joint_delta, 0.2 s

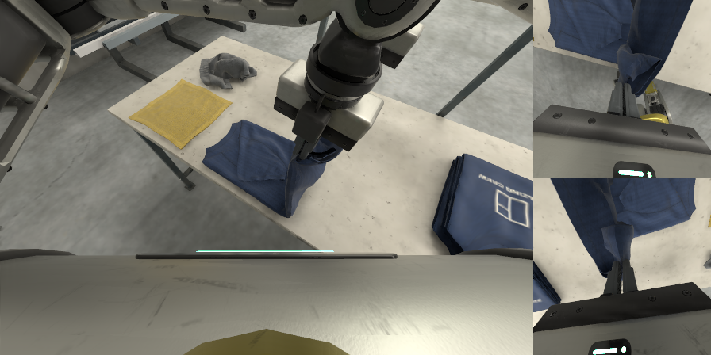R joints 89 45 -77 102 92 -96 -89, 456 -175 1093, 6 9 -99, 56 82 11, 5. L joints 99 0 -85 107 99 -98 73, 288 -61 1093, 6 9 -99, -56 -82 -11, 2. Torso joints 484. Base. Head 0 62. Camera 104 -1 1338, 47 0 -88, 0 -100 0

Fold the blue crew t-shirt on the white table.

R501472496477492499504501 L494526500511497500486498 B500500500
